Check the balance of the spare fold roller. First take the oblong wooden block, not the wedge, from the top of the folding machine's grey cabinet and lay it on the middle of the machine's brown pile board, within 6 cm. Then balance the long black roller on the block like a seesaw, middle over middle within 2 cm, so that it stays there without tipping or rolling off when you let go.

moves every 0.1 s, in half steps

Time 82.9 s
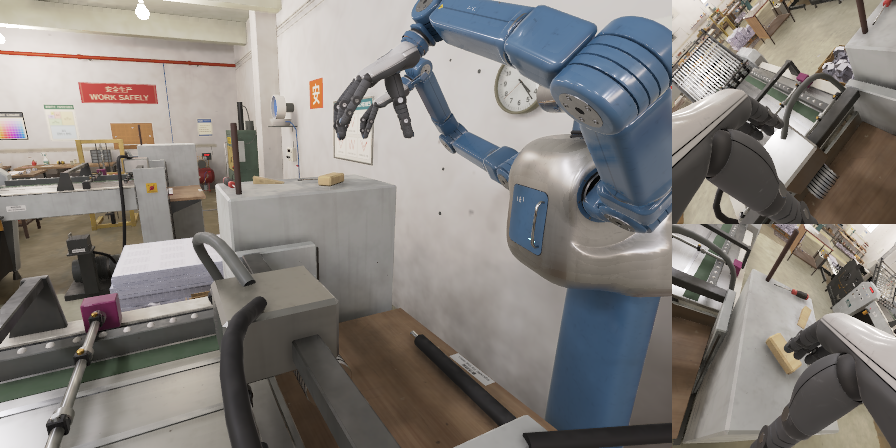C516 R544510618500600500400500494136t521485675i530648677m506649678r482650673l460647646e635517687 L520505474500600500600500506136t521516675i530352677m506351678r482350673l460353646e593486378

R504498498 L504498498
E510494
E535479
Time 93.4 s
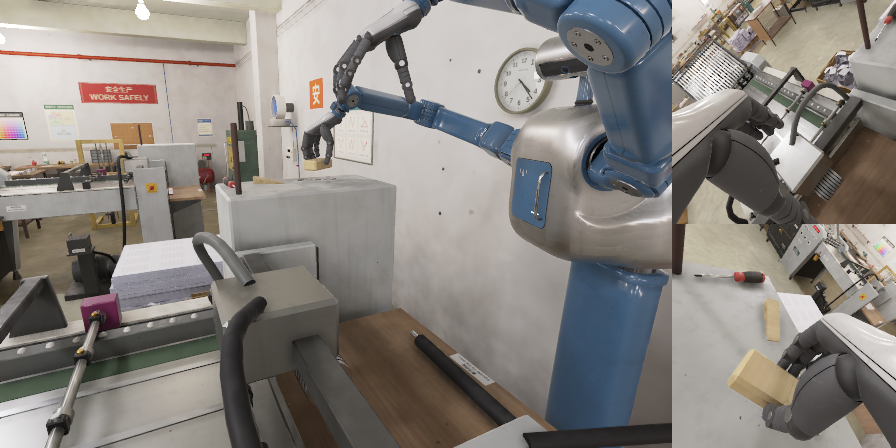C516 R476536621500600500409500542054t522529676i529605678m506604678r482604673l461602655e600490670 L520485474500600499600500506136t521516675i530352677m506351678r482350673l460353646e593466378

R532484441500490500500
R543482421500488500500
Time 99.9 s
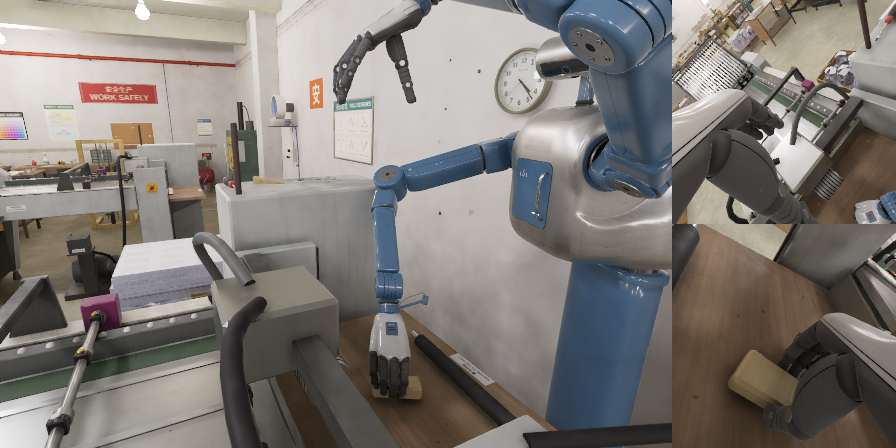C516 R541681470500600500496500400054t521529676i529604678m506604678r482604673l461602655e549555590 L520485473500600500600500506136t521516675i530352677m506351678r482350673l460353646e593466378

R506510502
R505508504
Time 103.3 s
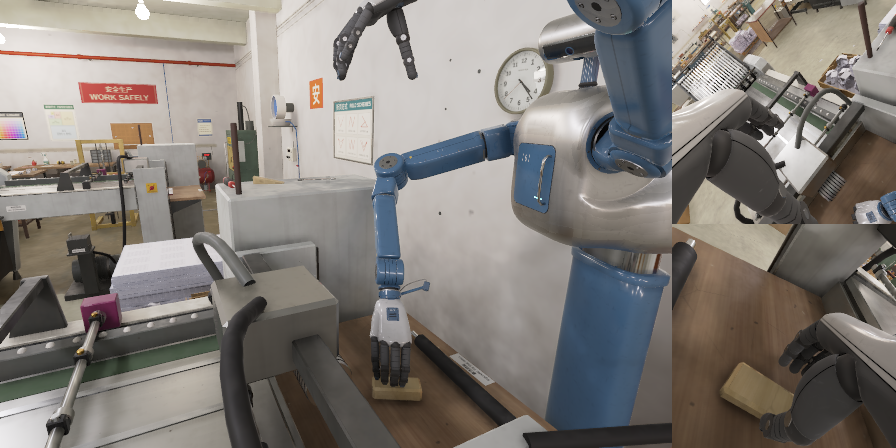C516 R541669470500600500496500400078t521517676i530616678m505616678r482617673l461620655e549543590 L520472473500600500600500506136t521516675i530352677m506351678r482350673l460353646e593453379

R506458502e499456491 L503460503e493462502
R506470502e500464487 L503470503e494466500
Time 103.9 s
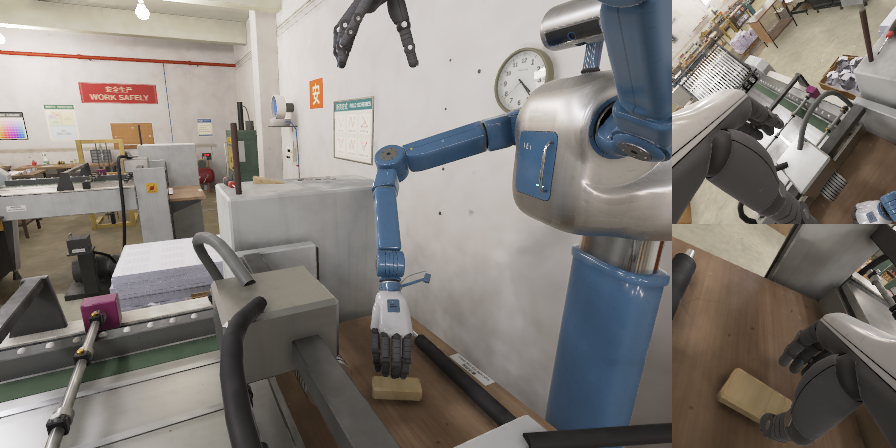C516 R541663470500600500496500400078t521517676i530616678m505616678r482617673l461620655e549537589 L521466473500600500600500506136t521516675i530352677m506351678r482350673l460353646e593446378

hold
R504500487500502500500t500502500i500499500r500499500l500501500
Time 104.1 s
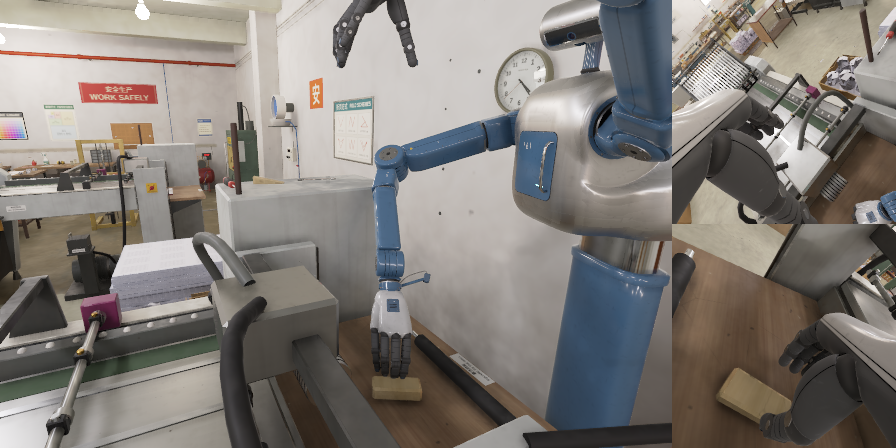C516 R541663470500600500496500400078t521517676i530616678m505616678r482617673l461620655e549536589 L520466473500600500600500506136t521516675i530352677m506351678r482350673l460353646e593446378

R502502467499506502500t500505500i500496500m500496500r500496500l500497500
R505508445499514502500i500495500m500495500r500495500
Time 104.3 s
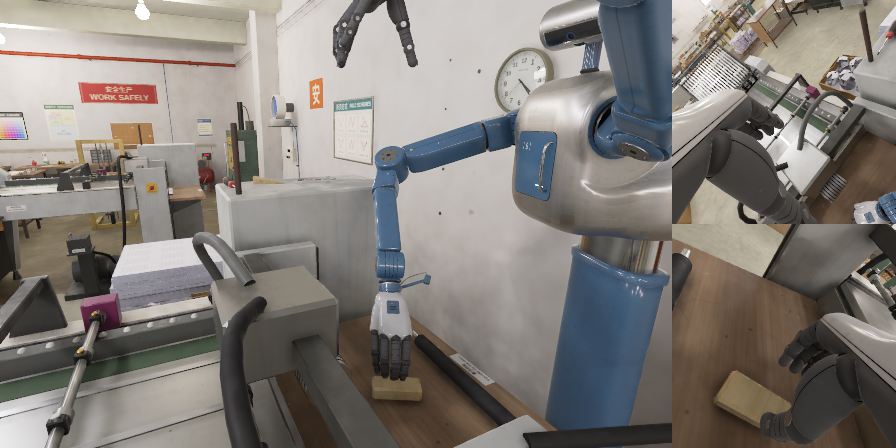C516 R541663469500600500495500400077t521518676i530615678m505616678r482617673l461620655e549538587 L520466473500600500600500506136t521516675i530352677m506351678r482350673l460353646e593446378

R507510433499520502500r500496500
R516516434500524500500t500505500i500498500m500499500l500497499
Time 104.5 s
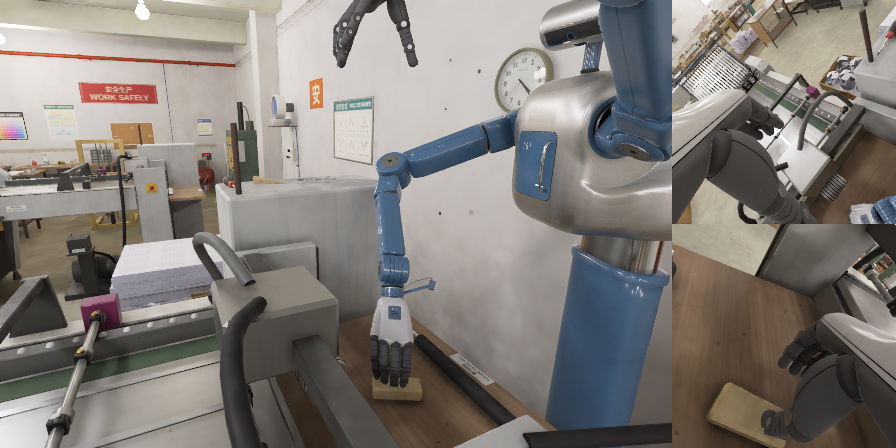C516 R541665461500600500488500401069t521521677i530611678m505612678r482612673l461617656e551545584 L520465473500600500600500506136t521516675i530352677m506351678r482350673l460353646e593446378

R521514444499526502500t501500500m500499500l500501500
R530514461499530502500t500503500i500497500l500498500
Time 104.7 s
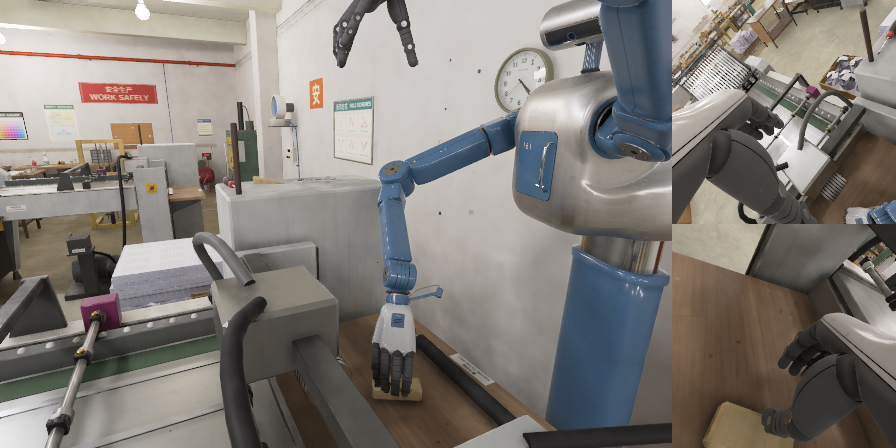C516 R543666454501600501480501402066t521523677i530611678m505612678r482612673l461616655e554552581 L520465473500600500600500506136t521516675i530352677m506351678r482350673l460353646e593446378

R537512476499532504500t500499500i501500500
R546510494499536504500i500501500
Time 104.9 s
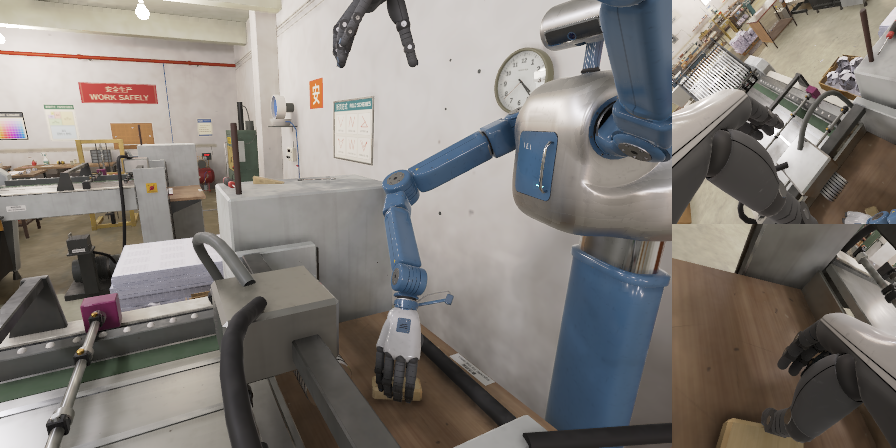C516 R546668451501600501469501405065t521524677i530609678m505611678r482612673l461615655e559561582 L520466473500600500600500506136t521516675i530352677m506351678r482350673l460353646e593446378

R554506507499538504500
R563502519499540504500
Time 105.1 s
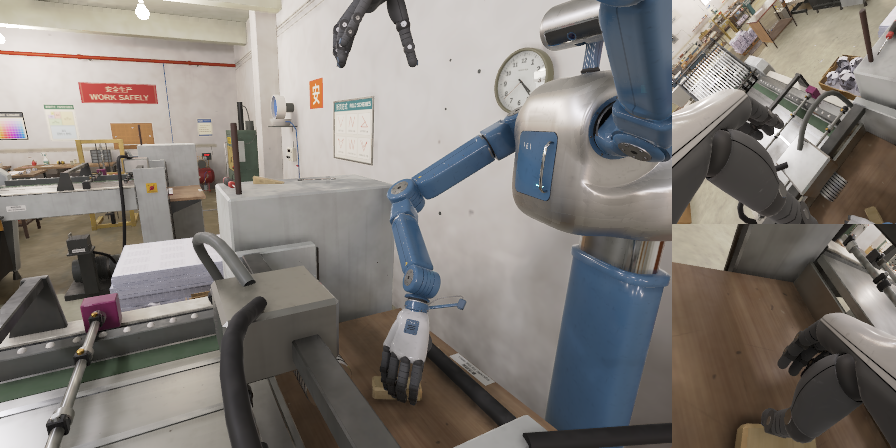C516 R551668451501600501457501410067t521523677i530611678m505611678r482612673l461614655e564569584 L520465473500600500600500506136t521516675i530352677m506351678r482350673l460353646e593446378

R567500526499540502500
R573496535499540502500
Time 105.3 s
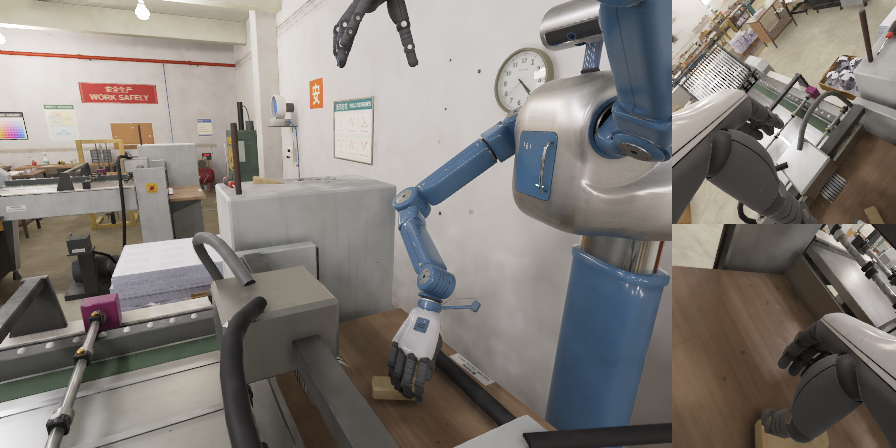C516 R556668453500600500447500415067t521523677i530611678m505611678r482612673l461614655e571577588 L520465473500600500600500506136t521516675i530352677m506351678r482350673l460353646e593446378

R575492541501538503500e556554529
R579488549502538501500e554548528
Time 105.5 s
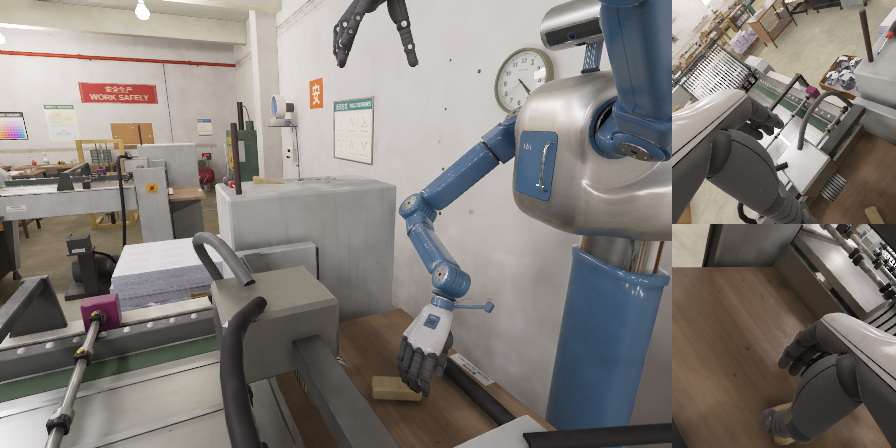C516 R564667457500600499434499425067t521523677i530611678m505611678r482612673l461614655e577584591 L521465473500600500600500506136t521516675i530352677m506351678r482350673l460353646e593446378

R580486552502538501500e554546526
R584486557502540501500e559548526
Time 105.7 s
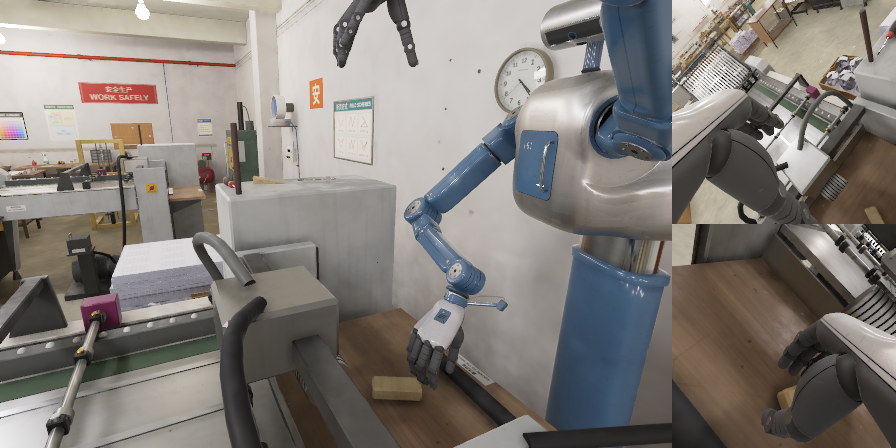C516 R572666462500600499424499435067t521523676i530611678m505611678r482612673l461614655e583588595 L520465473500600500600500506136t521516675i530352677m506351678r482350673l460353646e593446378

R588486559502538501500e560546522
R588492559502536501500e561544518
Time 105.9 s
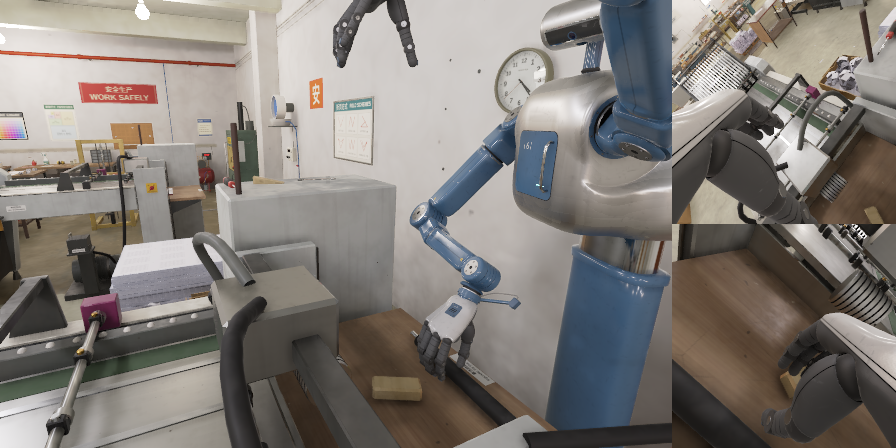C516 R580664467499600498416499446067t521523677i530611678m505611678r482612673l461614655e589593597 L520465473500600500600500506136t521516675i530352677m506351678r482350673l460353646e593446378

R581502554504532499500e559540513
R559518538504522499500e545530504
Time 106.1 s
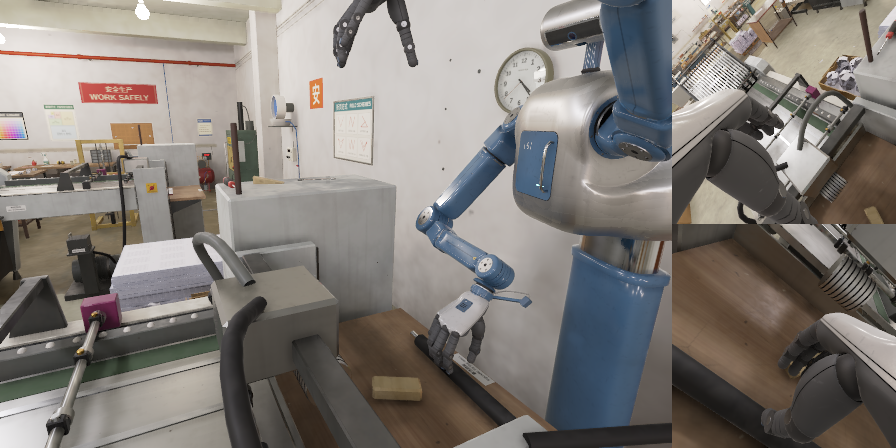C516 R588664473499600498410499456067t521523676i530611678m505611678r482612673l461614655e596598600 L521465473500600500600500506136t521516675i530352677m506351678r482350673l460353646e593446378

R533528521504512499500e528518499
R512524508e509508497
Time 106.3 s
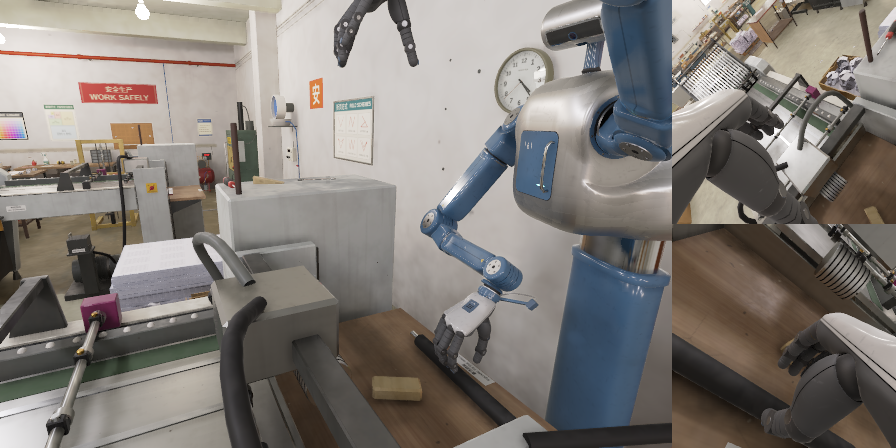C516 R591666475499600499408499460067t521523676i530611678m505611678r482612673l461614655e599600600 L521465473500600500600500506136t521516675i530352677m506351678r482350673l460353646e593446378

Re501500498
R501498503500500500500
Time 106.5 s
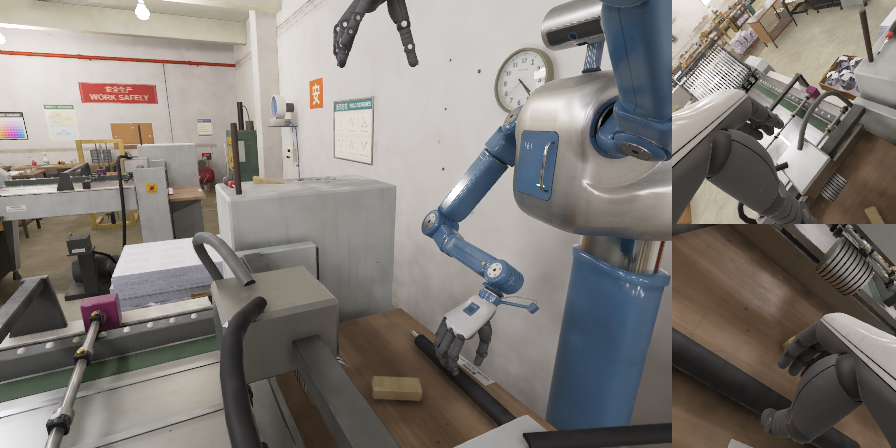C516 R592669475500600500408500461067t521523676i530611678m505611678r482612673l461614655e600600599 L520465473500600500600500506136t521516675i530352677m506351678r482350673l460353646e593446378

hold
hold
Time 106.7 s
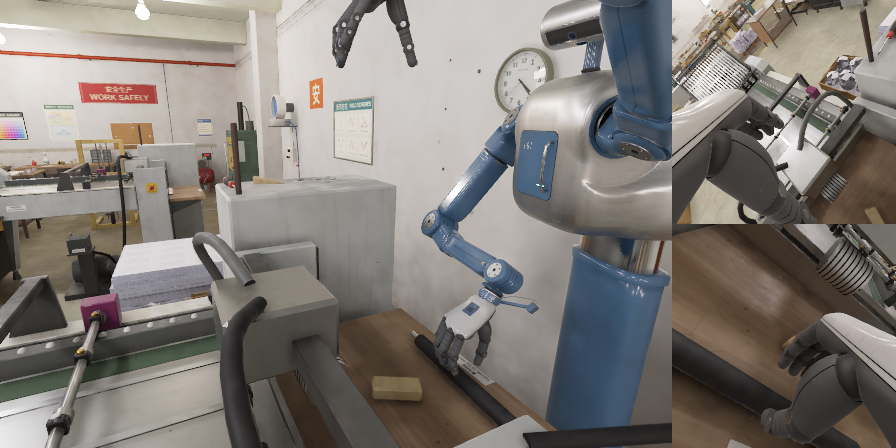C516 R592669475500600500408500461067t521523676i530611678m505611678r482612673l461614655e600600600 L520466473500600500600500506136t521516675i530352677m506351678r482350673l460353646e593446378

R506506502
R509522499
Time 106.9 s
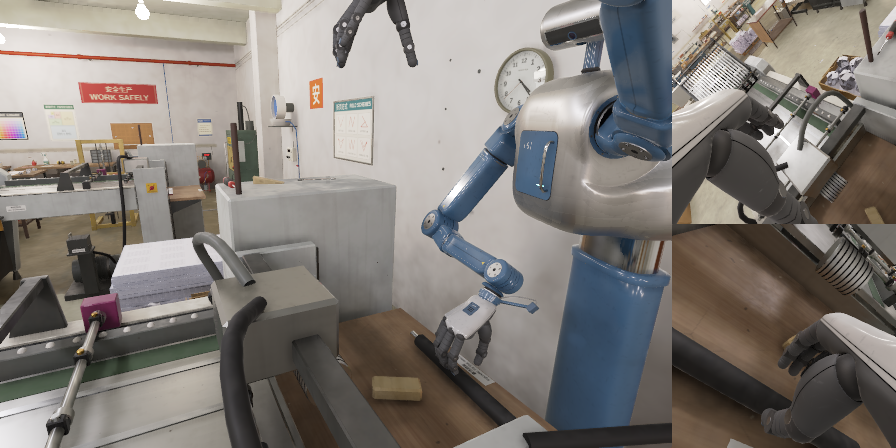C516 R592668475500600500408500461067t521523676i530611678m505611678r482612673l461614655e600600600 L520466473500600500600500506136t521516675i530352677m506351678r482350673l460353646e593446378

R509544497
R507562498
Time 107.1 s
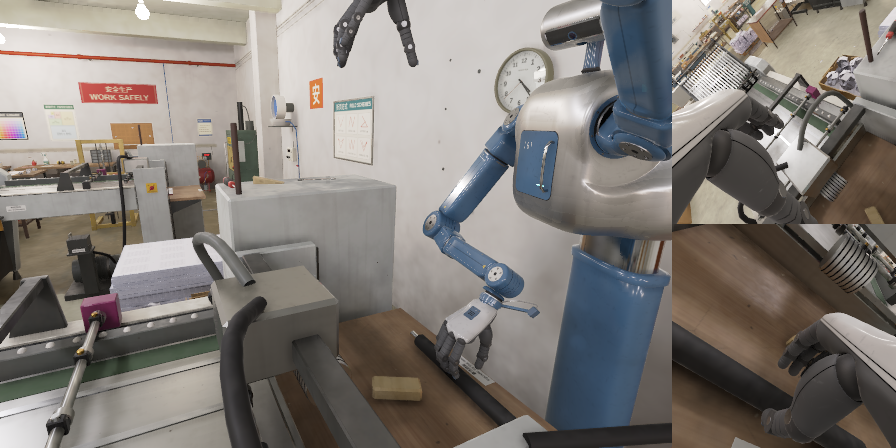C516 R592671475500600500408500461067t521523676i530611678m505611678r482612673l461614655e602602599 L521465473500600500600500506136t521516675i530352677m506351678r482350673l460353646e593446378

R504568501
R503558503
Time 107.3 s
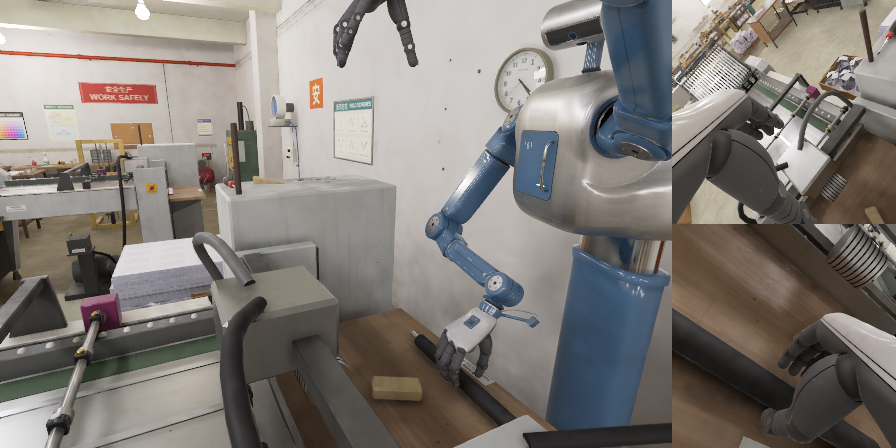C516 R593678474500600500408500461067t521523676i530611678m505611678r482612673l461614655e604603598 L521465473500600500600500506136t521516675i530352677m506351678r482350673l460353646e593446378

R503536503
R503518503
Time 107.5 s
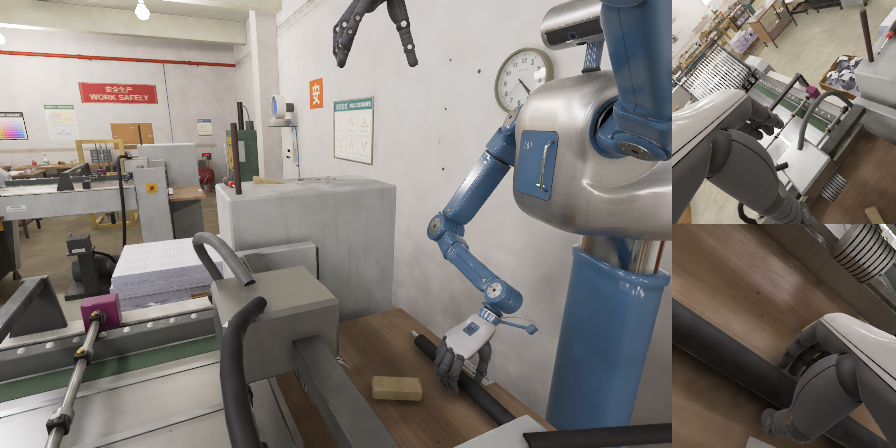C516 R593685474500600500408500461067t521523676i530611678m505611678r482612673l461614655e606604598 L520465473500600500600500506136t521516675i530352677m506351678r482350673l460353646e593446378

R501508504t500503500i500497500m500497500r500496500l500498500
Rt500505500i500495500m500495500r500495500l500496500
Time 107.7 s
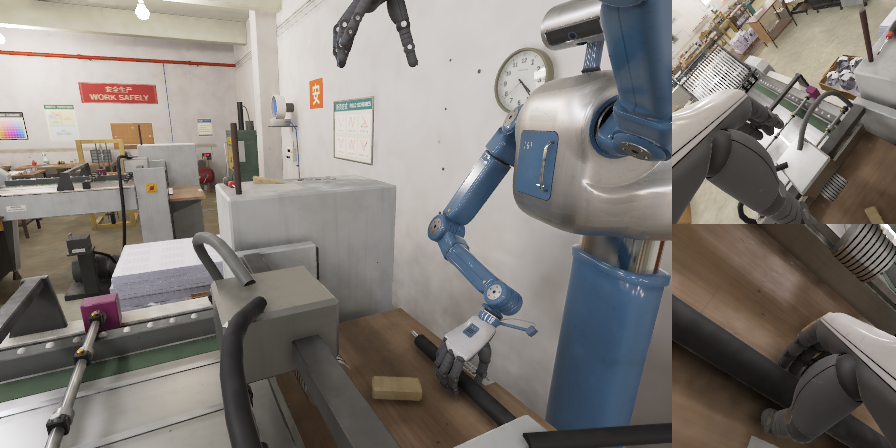C516 R593685474500600500408500461067t521523676i530611678m505611678r482612673l461614655e606604598 L520465473500600500600500506136t521516675i530352677m506351678r482350673l460353646e593446378

Rt500504500l500496500 L503498503
Rt500509499i500495500m500499500r500498500
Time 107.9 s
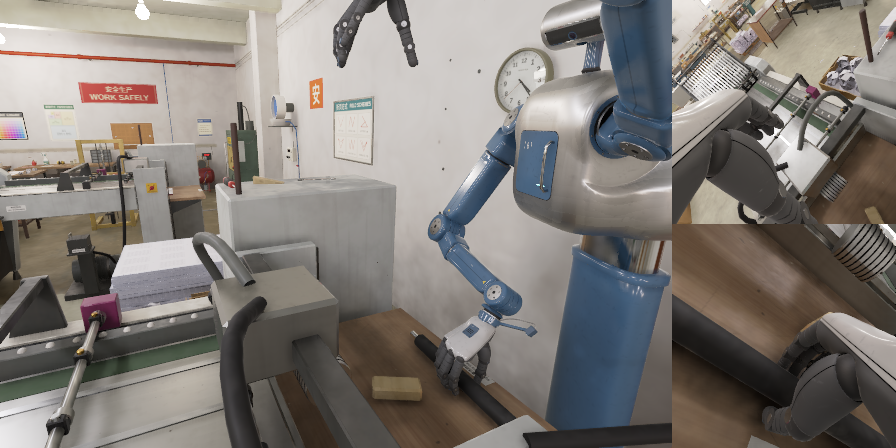C516 R593686474500600500408500461060t521526677i530608678m506607678r482608673l461611655e606604598 L520465473500600500600500506136t521516675i530352677m506351678r482350673l460353646e593446378

R504502501t501521496i500490498m500496499
Rt502527494i500486497m500493498
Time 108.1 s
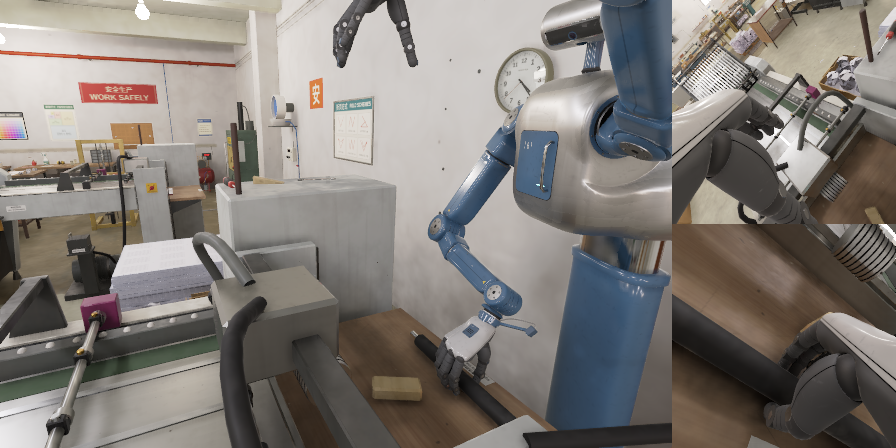C516 R593686474500600500408499461049t522534675i530603677m506606677r482607673l461610655e606604598 L520465473500600500600500506136t521516675i530352677m506351678r482350673l460353646e593446378

R503502503t500492502i500502501m500500501
R501498503t500487502i500508502
